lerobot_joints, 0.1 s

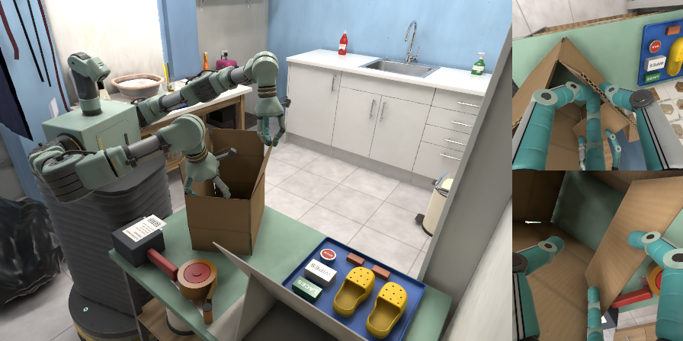R joints 109 33 -90 82 -95 102 -79, 550 -116 999, 4 37 -93, 16 -92 -36, 90, tips 0 -53 147, 49 19 147, -49 21 148. L joints 117 3 -98 25 -112 123 -16, 660 103 1079, 17 -14 -98, 99 6 16, 5, tips 0 10 147, 10 -10 142, -2 -8 144. Torso joints 218. Base. Camera 956 -844 1544, -30 81 -50, 94 35 1
{"right_j1.pos": 109.4, "right_j2.pos": 33.5, "right_j3.pos": -89.6, "right_j4.pos": 82.4, "right_j5.pos": -95.2, "right_j6.pos": 101.7, "right_j7.pos": -78.8, "right_grip.pos": 63, "right_thumb_x.pos": 0.0, "right_thumb_y.pos": -53.0, "right_thumb_z.pos": 146.9, "right_index_x.pos": 48.6, "right_index_y.pos": 19.2, "right_index_z.pos": 147.0, "right_middle_x.pos": -49.2, "right_middle_y.pos": 21.3, "right_middle_z.pos": 148.3, "left_j1.pos": 116.5, "left_j2.pos": 3.3, "left_j3.pos": -98.0, "left_j4.pos": 24.8, "left_j5.pos": -111.9, "left_j6.pos": 123.0, "left_j7.pos": -16.0, "left_grip.pos": 4, "left_thumb_x.pos": 0.0, "left_thumb_y.pos": 10.1, "left_thumb_z.pos": 147.5, "left_index_x.pos": 9.5, "left_index_y.pos": -9.6, "left_index_z.pos": 142.3, "left_middle_x.pos": -1.9, "left_middle_y.pos": -7.7, "left_middle_z.pos": 144.2, "t1.pos": 217.6, "forward.pos": 0.0, "left.pos": 0.0, "turn_left.pos": 0.0}

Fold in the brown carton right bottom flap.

{"right_j1.pos": 113.3, "right_j2.pos": 28.7, "right_j3.pos": -94.1, "right_j4.pos": 78.8, "right_j5.pos": -97.6, "right_j6.pos": 107.1, "right_j7.pos": -81.6, "right_grip.pos": 79, "right_thumb_x.pos": 0.0, "right_thumb_y.pos": -53.8, "right_thumb_z.pos": 146.6, "right_index_x.pos": 58.6, "right_index_y.pos": 39.2, "right_index_z.pos": 145.0, "right_middle_x.pos": -58.2, "right_middle_y.pos": 35.3, "right_middle_z.pos": 145.3, "left_j1.pos": 116.7, "left_j2.pos": 3.6, "left_j3.pos": -98.0, "left_j4.pos": 24.9, "left_j5.pos": -112.2, "left_j6.pos": 122.5, "left_j7.pos": -15.9, "left_grip.pos": 0, "left_thumb_x.pos": 0.0, "left_thumb_y.pos": -4.6, "left_thumb_z.pos": 139.4, "left_index_x.pos": 4.7, "left_index_y.pos": -3.2, "left_index_z.pos": 138.7, "left_middle_x.pos": 8.6, "left_middle_y.pos": 3.9, "left_middle_z.pos": 135.4, "t1.pos": 217.4, "forward.pos": -0.1, "left.pos": -0.2, "turn_left.pos": 0.0}
